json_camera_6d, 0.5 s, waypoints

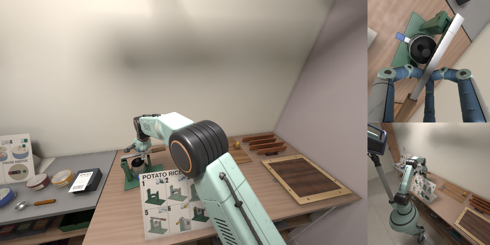R -243 177 716, -26 69 68, -29 -73 62, 10, tips 0 -20 133, 9 6 131, -5 5 133. Base. Camera 731, 0 -85 -53
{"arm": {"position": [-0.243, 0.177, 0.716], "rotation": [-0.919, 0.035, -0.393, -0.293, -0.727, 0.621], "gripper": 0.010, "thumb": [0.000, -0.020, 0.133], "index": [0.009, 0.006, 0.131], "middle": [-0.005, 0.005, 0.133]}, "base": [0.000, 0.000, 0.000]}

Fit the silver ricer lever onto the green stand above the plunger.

{"arm": {"position": [-0.241, 0.187, 0.723], "rotation": [-0.918, 0.032, -0.395, -0.291, -0.732, 0.616], "gripper": 0.000, "thumb": [0.000, -0.011, 0.128], "index": [0.008, 0.002, 0.130], "middle": [-0.002, -0.004, 0.128]}, "base": [0.000, 0.001, 0.000]}
